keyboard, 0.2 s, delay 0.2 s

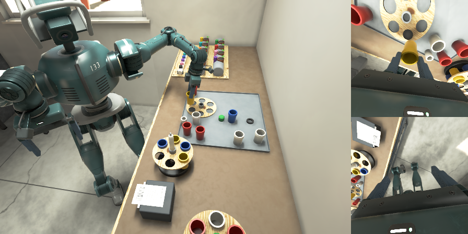R -378 443 375, 0 100 0, -89 0 -46, 110. L 39 634 846, -20 98 0, 8 1 -100, 43. Base. Camera 777, -4 69 72, 100 6 0

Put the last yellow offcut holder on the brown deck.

L> a28 r11 s48 q3 x11
